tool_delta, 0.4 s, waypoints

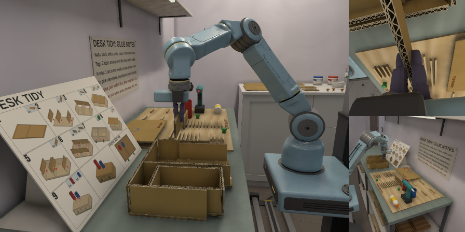R 12 209 747, 0 100 0, -99 0 16, 6. Base. Camera 1205, -1 26 96, 100 3 0

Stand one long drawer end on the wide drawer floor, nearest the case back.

R598504514500500500494 B500500500
